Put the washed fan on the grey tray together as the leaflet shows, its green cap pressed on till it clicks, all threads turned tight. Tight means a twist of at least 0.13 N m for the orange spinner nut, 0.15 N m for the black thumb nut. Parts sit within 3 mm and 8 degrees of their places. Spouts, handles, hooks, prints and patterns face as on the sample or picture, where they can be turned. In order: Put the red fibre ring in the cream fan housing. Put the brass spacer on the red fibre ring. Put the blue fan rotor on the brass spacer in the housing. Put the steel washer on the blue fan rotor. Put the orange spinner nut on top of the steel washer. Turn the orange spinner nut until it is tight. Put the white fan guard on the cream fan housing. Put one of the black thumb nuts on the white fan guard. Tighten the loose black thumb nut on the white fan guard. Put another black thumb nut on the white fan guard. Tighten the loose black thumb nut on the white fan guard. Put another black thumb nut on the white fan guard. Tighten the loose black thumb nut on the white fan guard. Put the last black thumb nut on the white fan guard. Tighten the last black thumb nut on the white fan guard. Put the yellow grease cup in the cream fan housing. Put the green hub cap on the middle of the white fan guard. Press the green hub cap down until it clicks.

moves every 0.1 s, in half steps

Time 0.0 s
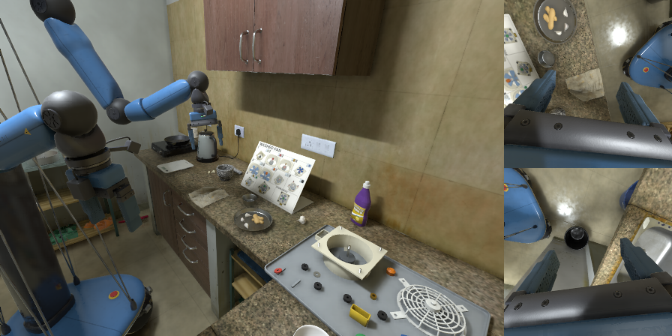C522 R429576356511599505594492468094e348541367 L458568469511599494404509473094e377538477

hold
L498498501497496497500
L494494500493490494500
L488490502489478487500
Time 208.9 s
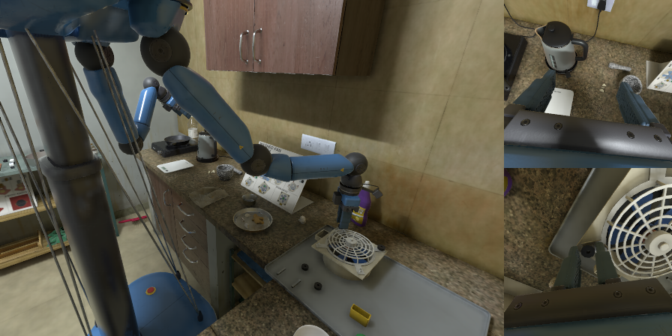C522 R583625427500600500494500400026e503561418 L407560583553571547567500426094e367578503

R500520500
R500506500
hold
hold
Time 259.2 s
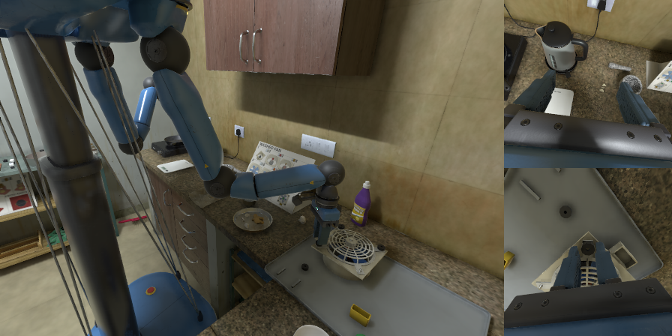C522 R557623405500600500475500597026e478576409 L407560583553571547567500426094e367578503

R500498500500392500500
R500498500500392500500
R500500500500390500500
R498500499500390500500
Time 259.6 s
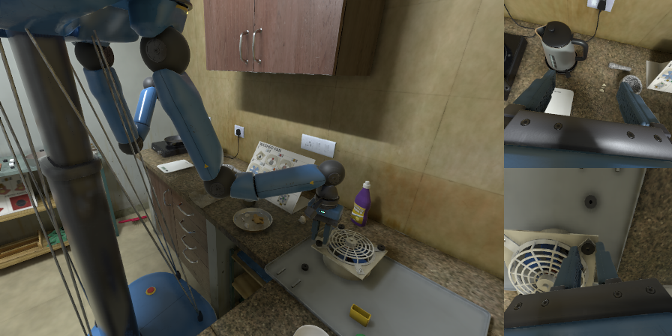C522 R557623405500600500412500547026e477576409 L407560583553571547567500426094e367578503

R500500500500392500500
R500500500500392500500
R500500500500390500500
R500500500500390500500
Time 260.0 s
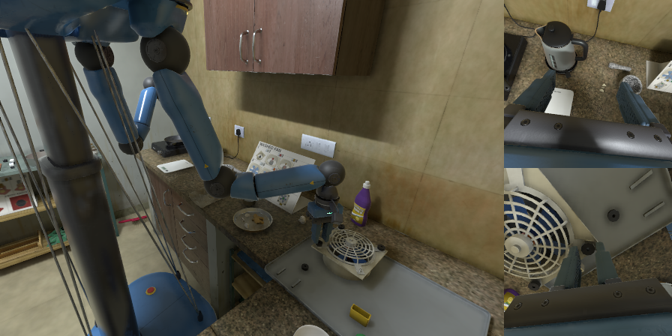C522 R557623405500600500403500477026e478576409 L407560583553571547567500426094e367578503

R500498500498392499500
R500498500498400499500
R500502500500412500500
R500518500500448500500
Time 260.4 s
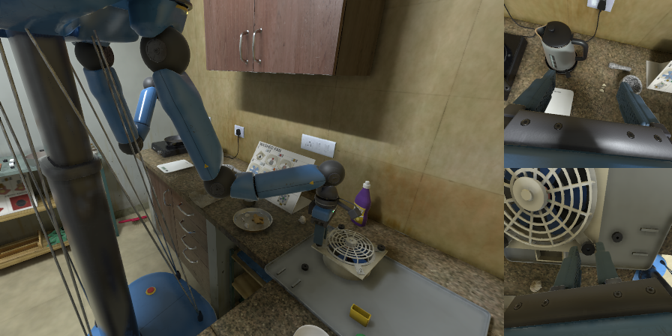C522 R557624405500600500449500414026e477576409 L407560583553571547567500426094e367578503

R498530499500482500500
R498522499
hold
hold
R500498500500500500495
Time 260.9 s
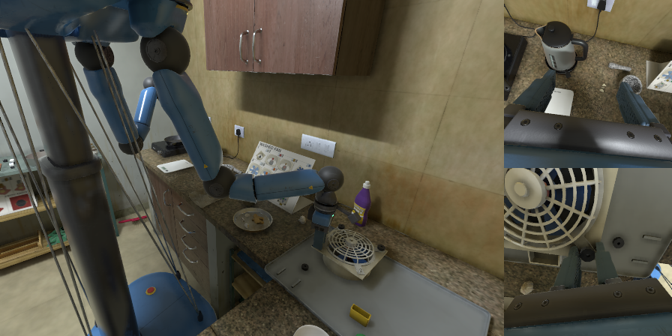C522 R557628404500600500452500413026e477576409 L407560583553571547567500426094e367578503

hold
R500500500500500500495
hold
R500500500500500500495
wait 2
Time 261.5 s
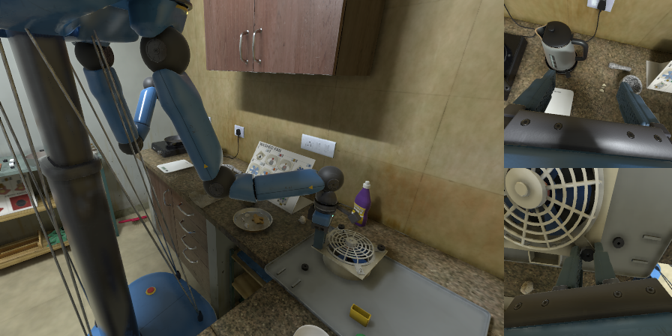C522 R557627405500600500452500412022e477576409 L407560583553571547567500426094e367578503

hold
R500500500500500500504
hold
R500500500500506500500
R500500500500538500500
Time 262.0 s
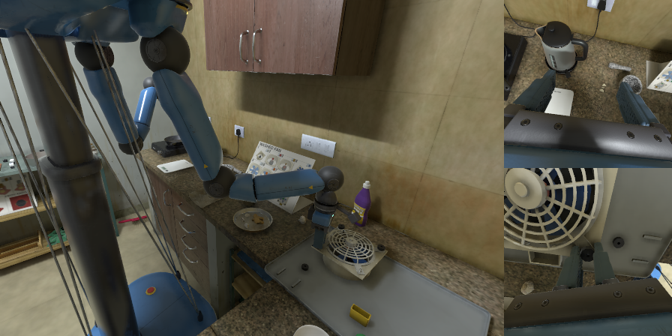C522 R557627405500600500451500413021e477576409 L407560583553571547567500426094e367578503

R500500500500572500500
R500500500500592500500
R500500500500602500500
R500500500500606500500
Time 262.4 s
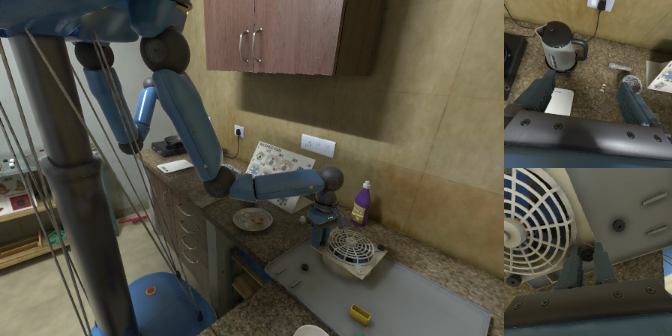C522 R557627405500600500408500461021e477576409 L407560583553571547567500426094e367578503

R500500500500606500500
R500500500500606500500
R500500500500606500500
R500500500500604500500
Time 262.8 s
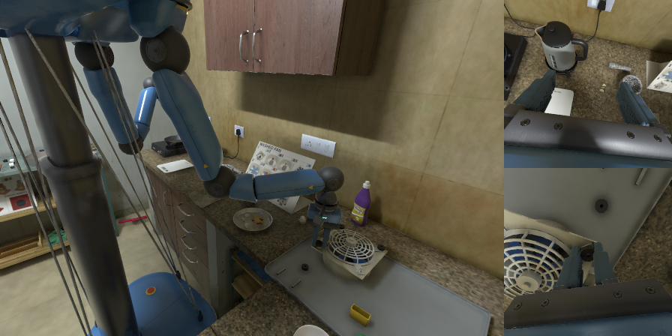C522 R557627405500600500408500539021e477576409 L407560583553571547567500426094e367578503

R500500500500606500500
R500500500500606500500
R500500500500606500500
R500500500500606500500
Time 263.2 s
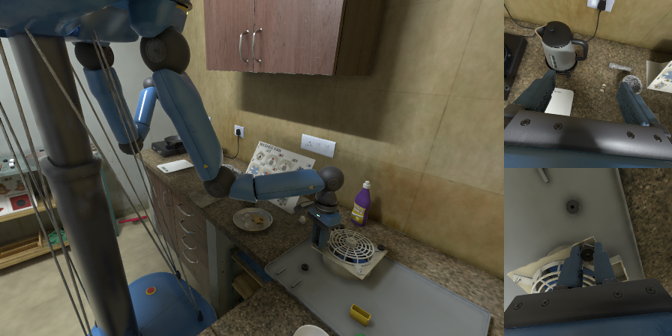C522 R557628405500600500464500593021e477576409 L407560583553571547567500426094e367578503

R500500500500606500500
R500500500500606500500
R500500500498606499500
R500500500498606499500
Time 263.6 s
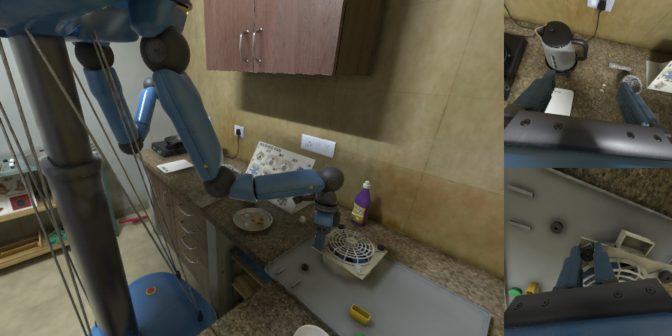C522 R557628405500600500533500594021e477576409 L407560583553571547567500426094e367578503

R500500500500606500500
R500500500501606498500
R500500500501608498500
R500500500500608500504
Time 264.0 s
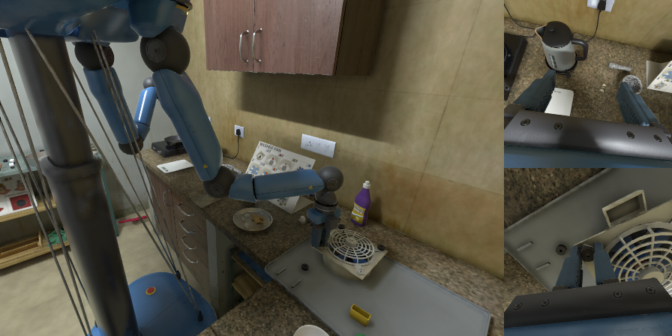C522 R557628405500600500594500533022e477576409 L407560583553571547567500426094e367578503

R501500498500608500500
R500500500500608500504
R500500500500606500504
R500500500500600500504
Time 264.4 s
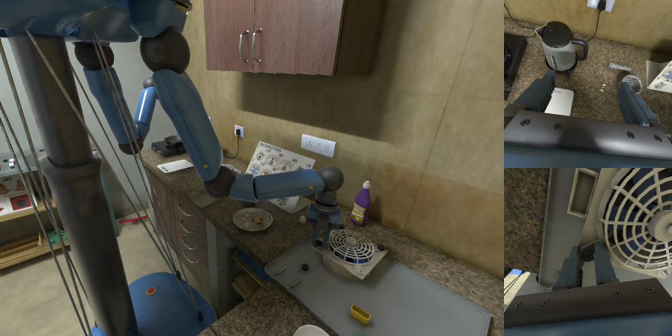C522 R557628405500600500590500456022e477576409 L407560583553571547567500426094e367578503

R500500500500588500500
R500500500500552500504
R500500500500520500504
hold
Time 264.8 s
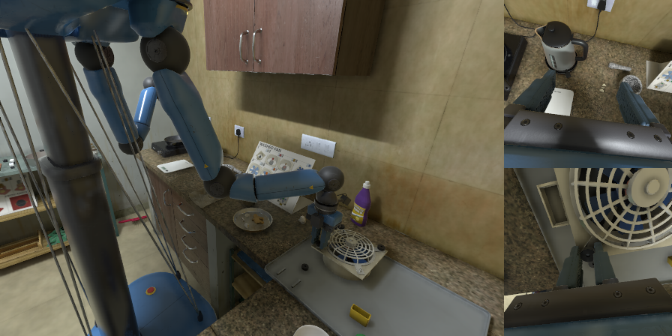C522 R557628405500600500565500424021e477576409 L407560583553571547567500426094e367578503

hold
hold
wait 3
R500500500500518500500
R500500500500536500500
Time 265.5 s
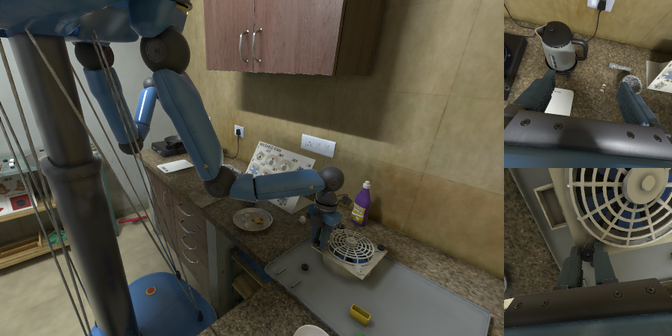C522 R557628405500600500558500418022e477576409 L407560583553571547567500426094e367578503

R498500499500542500500
R498500499500540500500
R500500500500526500500
hold
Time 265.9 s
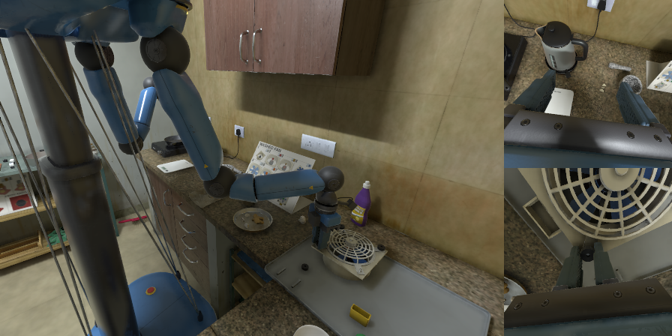C522 R557628405500600500538500407021e477576409 L407560583553571547567500426094e367578503

hold
R500500500500500500510
R500500500500500500504
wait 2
R500496500
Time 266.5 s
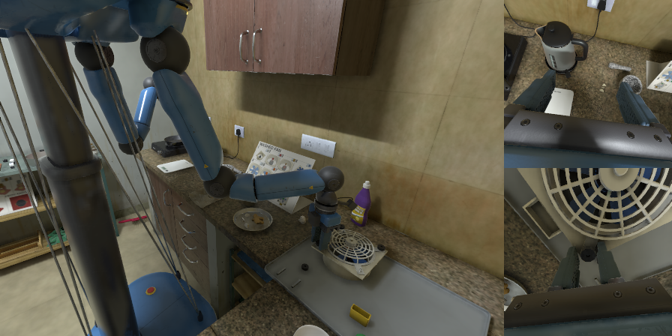C522 R557628405500600500538500407025e477576409 L407560583553571547567500426094e367578503

R500484500
R500472500500498500500
R498470499500482497500
R495476496500462500508
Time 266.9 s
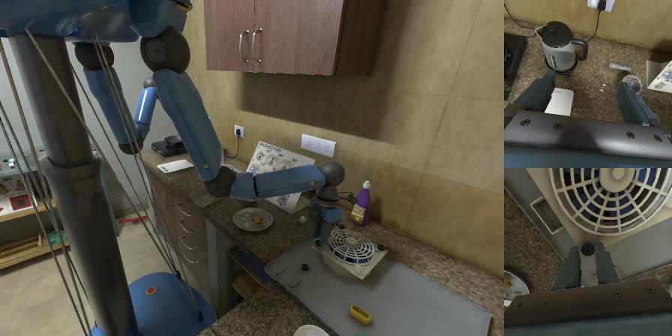C522 R557623405500600500543500410025e477576409 L407560583553571547567500426094e367578503

R493488492500436500500
R493496492500414500500
R490502493500404500500
R492504491500400500500
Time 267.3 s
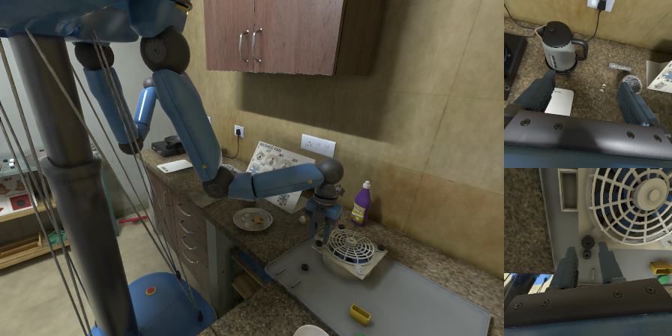C522 R555622403500600500586500449033e476576409 L407560583553571547567500426094e367578503

R490504490499400502500
R489502492499400502500
R490502493500400500500
R490502493500400500500
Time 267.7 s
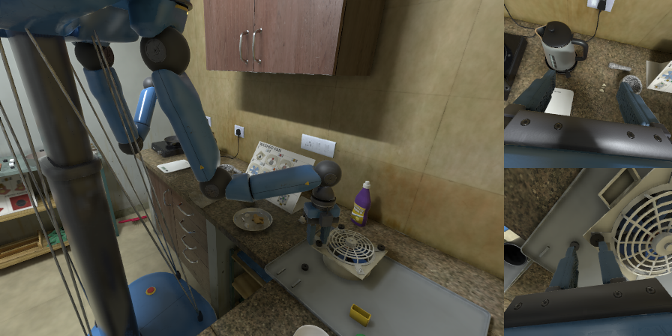C522 R553622401500600500597500522033e474577409 L407560583553571547567500426094e367578503

R490502493500400500500
R490502490500400500500
R490504490500400500500
R490504493499400502500
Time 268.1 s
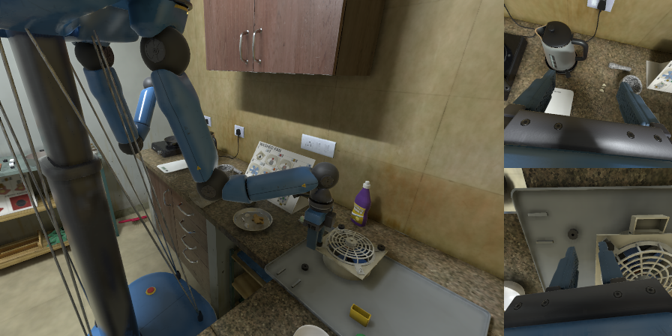C522 R551623399501600500555500583033e472578408 L407560583553571547567500426094e367578503

R490502493499400502500
R490502493500402500500
R492504491500400500500
R492504491500400500500
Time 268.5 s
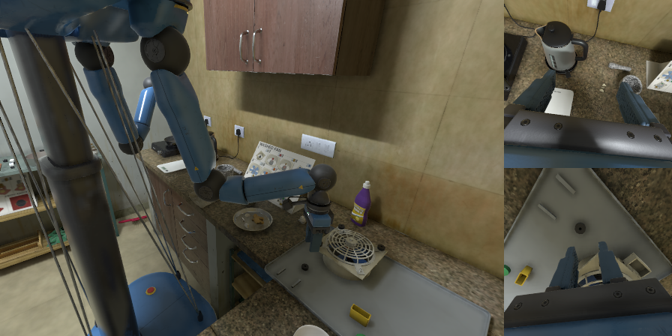C522 R549624398500600500493500600033e470578408 L407560583553571547567500426094e367578503

R489506492500400500500
R489508492500400500500
R490512493499402502500
R492518491500402500500
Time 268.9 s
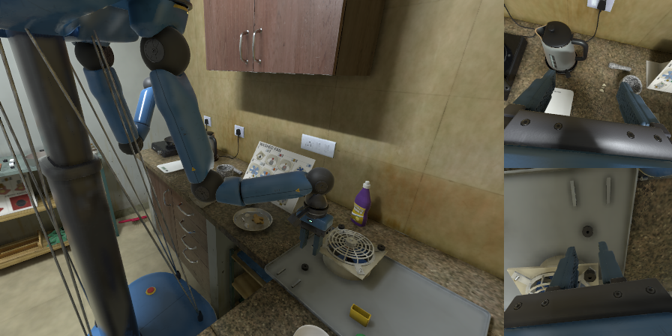C522 R546626396500600500420500560033e468579408 L407560583553571547567500426094e367578503

R492530491500406500500
R492538494498418499500
R495538496498448499500
R497534498500478500500
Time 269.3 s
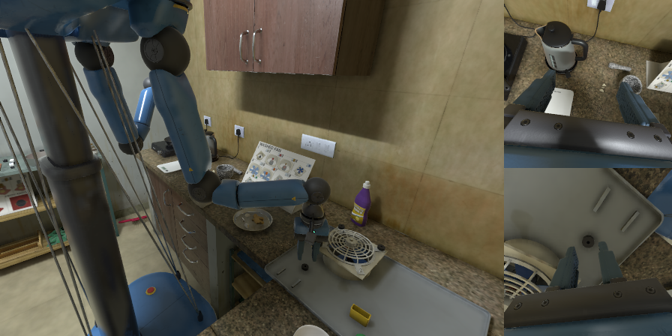C522 R545633394500600500400500507033e466579408 L407560583553571547567500426094e367578503

R498518499500494500500
R500506500
R500500500500500500500
hold
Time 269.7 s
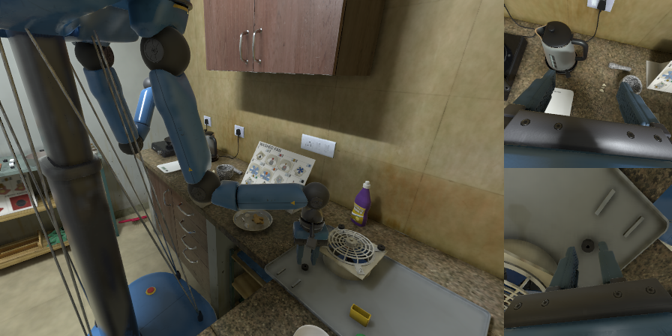C522 R545636394500600500400500504033e466579408 L407560583553571547567500426094e367578503

R500500500
R500508500
R500516500
R500520500
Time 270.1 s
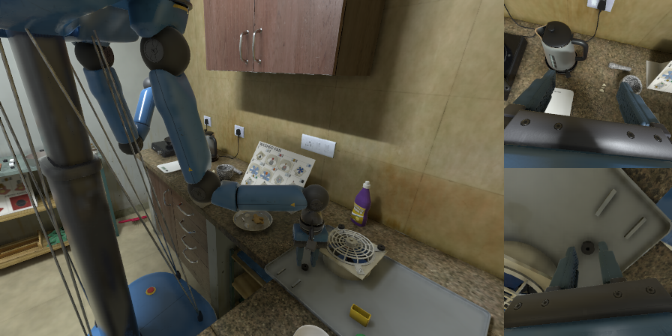C522 R545638394500600500400500504033e466579408 L407560583553571547567500426094e367578503

R500522500
R500522500
R500518500
hold
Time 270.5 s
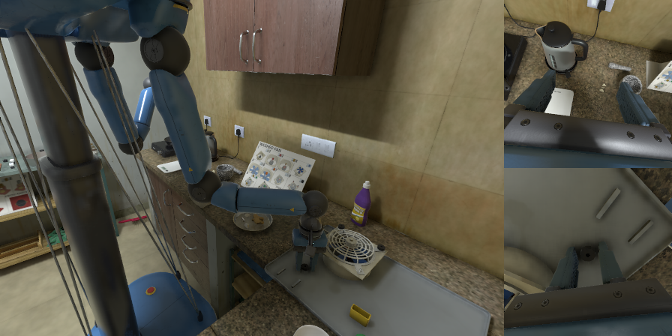C522 R545642394500600500400500504033e466579408 L407560583553571547567500426094e367578503

R500502500
R500500500500500500484
hold
hold
hold
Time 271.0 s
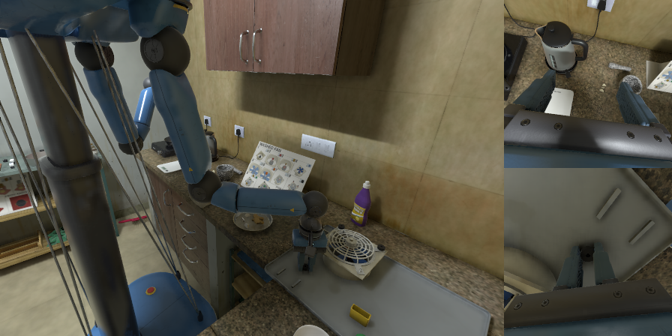C522 R545643394500600500400500504021e466579408 L407560583553571547567500426094e367578503

hold
hold
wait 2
R500486500
R500468500500498500500
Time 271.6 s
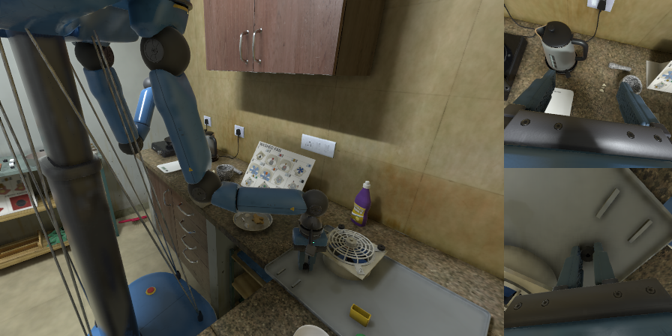C522 R545641394500600500400500504020e466579408 L407560583553571547567500426094e367578503

R504448498500494500500
R512434494500488500500
R531438486500472500500
R550452477500452500500
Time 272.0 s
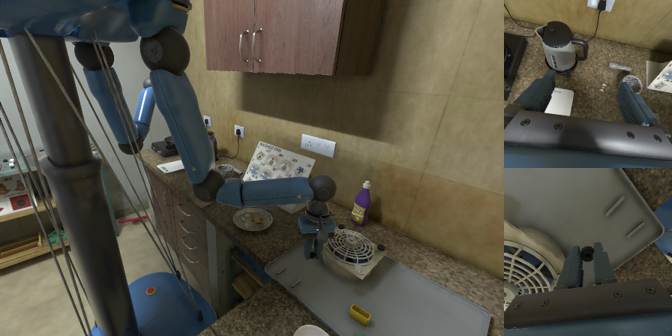C522 R549628392501600500401501487020e470578407 L407560583553570547567500426094e367578503

R570464467500432500500
R583472463500420500500
R587474461500414500500
R585474461500414500500
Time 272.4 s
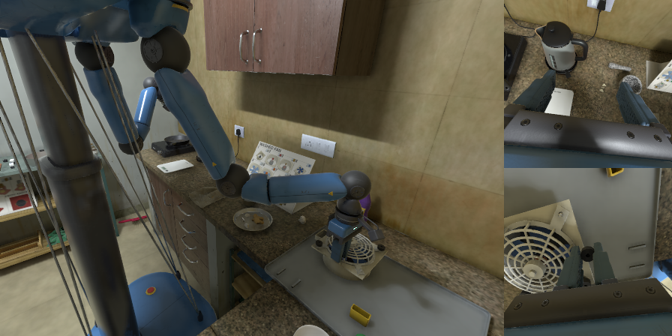C522 R565622385500600500421500439020e487571402 L408560583553571547567500426094e367578503

R574478465498426499500
R560486470498440499500
R539498482498460499500
R522504491501478498500
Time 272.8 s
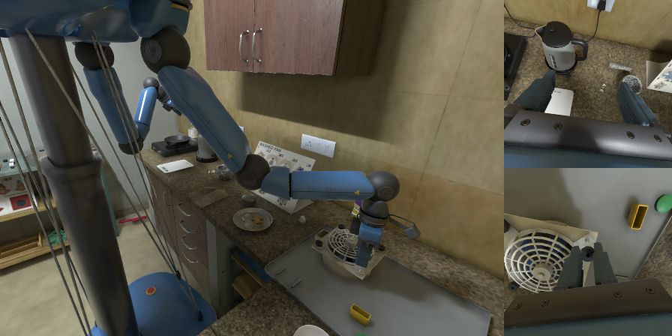C522 R579620379500600500457500410020e501562398 L408560583553571547567500426094e367578503

R508506496501490498500
R501502498
hold
hold
R499508502
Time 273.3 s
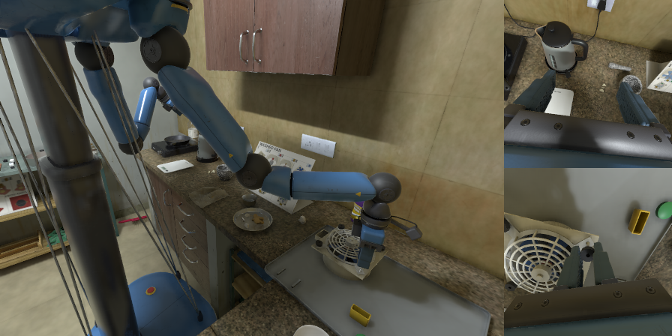C522 R579620378500600500460500408020e502561398 L407560583553571547567500426094e367578503

R499516502
R500520500
R500518500
R498514499
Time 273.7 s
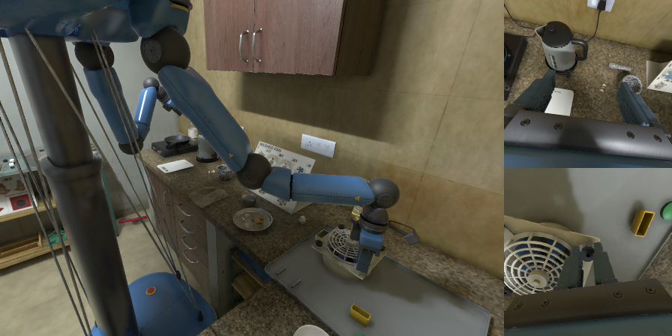C522 R579624379500600500460500409020e502561398 L407560583553571547567500426094e367578503

R500510500
R500506500
hold
hold
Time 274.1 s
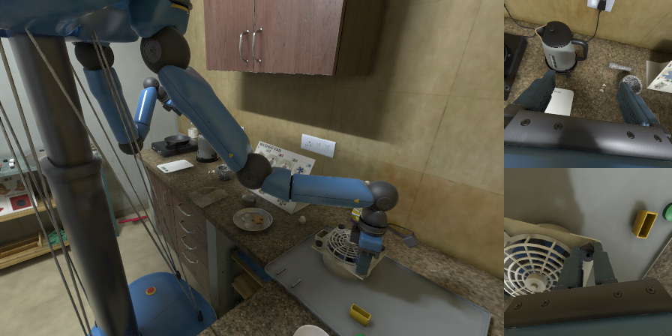C522 R579626379500600500460500409020e502561397 L407560583553571547567500426094e367578503

R500502500
R500506500
hold
hold
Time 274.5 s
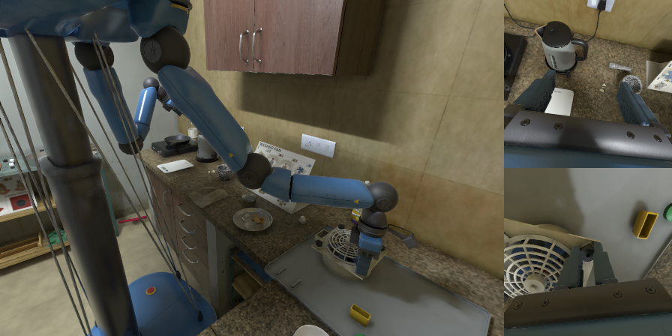C522 R579627379500600500459500409020e502561397 L407560583553571547567500426094e367578503

R500500500500536500500
R500500500500576500500
R500502500500596500500
R500502500500602500500
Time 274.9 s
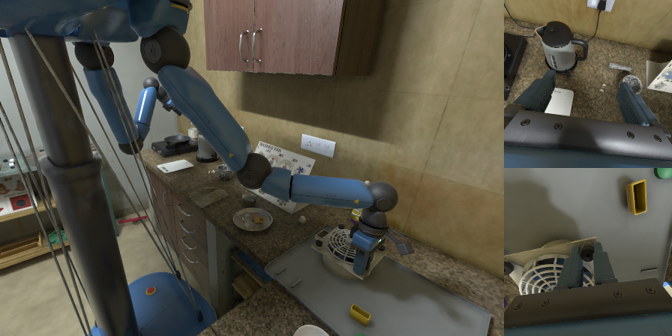C522 R579627378500600500417500445020e502561398 L407560583553571547567500426094e367578503

R500502500500606500500
R500502500500606500500
R500502500500606500500
R500502500500606500500
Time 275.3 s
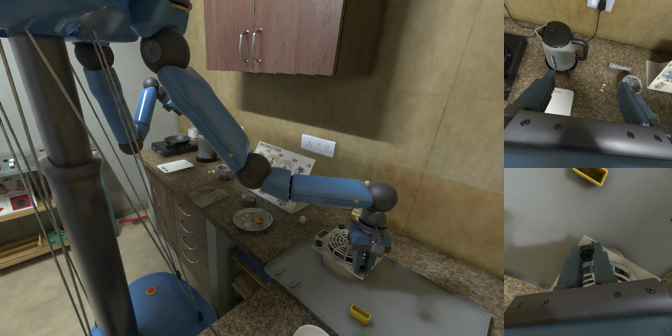C522 R579627378500600500402500522020e502561398 L407560583553571547567500426094e367578503

R500502500500608500500
R500502500500608500500
R500502500500606500500
R500502500500606500500
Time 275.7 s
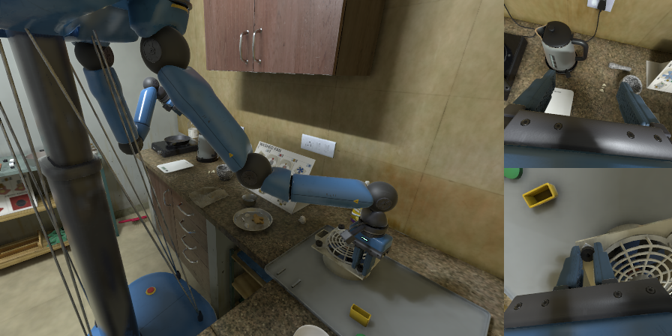C522 R579627378500600499448500586020e502561398 L407560583553571547567500426094e367578503

R500502500501608498500
R500502500501606498500
R500502500500606500500
R500502500500608500500
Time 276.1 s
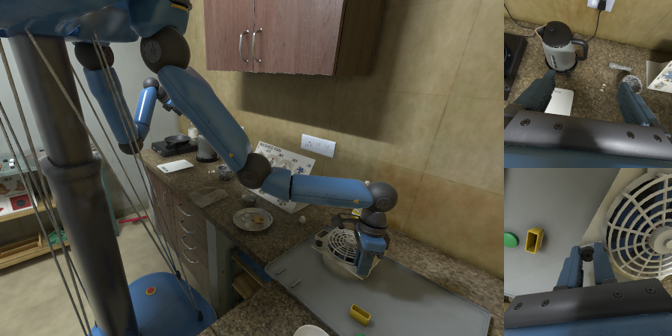C522 R579627379500600500517500599020e502561398 L407560583553571547567500426094e367578503

R500502500500606500500
R500502500500606500500
R500502500501606498500
R500502500501606498500
